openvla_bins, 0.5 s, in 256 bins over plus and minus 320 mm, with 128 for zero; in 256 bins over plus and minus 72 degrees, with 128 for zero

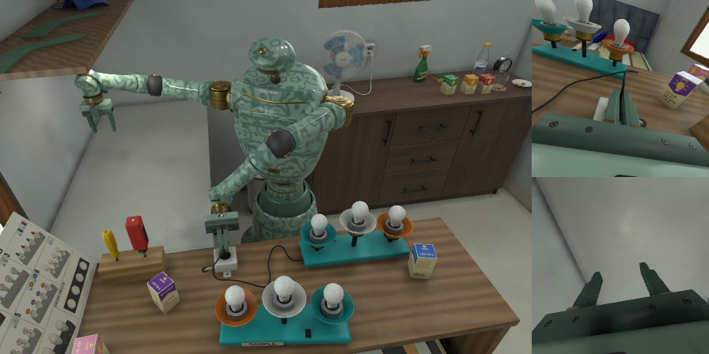R -662 -197 1480, 3 79 61, 99 -11 10, 66. L -133 225 1146, 14 76 -64, -99 10 -9, 6. Base. Camera 949, -3 -79 -61

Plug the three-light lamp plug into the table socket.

128 128 128 128 128 128 154 128 122 123 128 128 128 3 128 128 128
